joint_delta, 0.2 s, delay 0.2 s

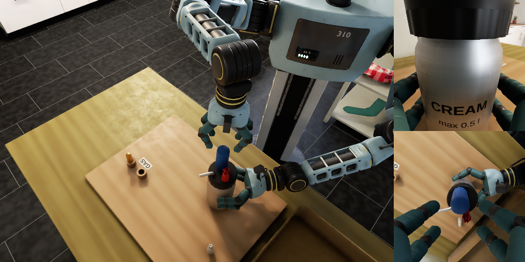R joints 120 35 -107 76 -67 97 120, 537 -204 293, 0 0 -100, -16 99 0, 47, tips 19 -31 131, 19 31 131, -19 31 131, -19 -33 131. L joints 58 7 -92 64 -133 -13 -74, 553 -198 78, 41 -90 -10, -91 -42 1, 70, tips 18 42 131, 19 -44 131, -19 -45 131, -19 42 131. Torso joints 688. Base. Camera 913 -150 793, -59 -19 -78, -31 95 0

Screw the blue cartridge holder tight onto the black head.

R524476517450515547484499t500500500i500499500m500499500r500503500 L500500500500500500500485t500472496i501543489m501542490r501457489 B500500500
